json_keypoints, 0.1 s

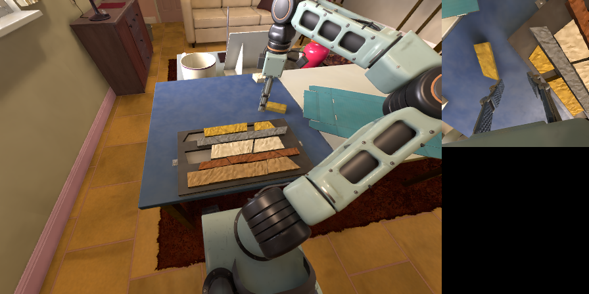R 450 -134 884, -1 0 -100, -91 42 1, 63. Base. Camera -8 122 1253, 58 -10 -81, -18 -98 0
{"arm": {"points": [451.9, -134.3, 1003.9, 487.9, -151.1, 883.4, 412.9, -116.4, 884.4]}, "base": [0.0, 0.0, 0.000]}

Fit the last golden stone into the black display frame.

{"arm": {"points": [487.0, -173.2, 1002.2, 523.0, -193.5, 882.1, 450.2, -154.2, 882.2]}}
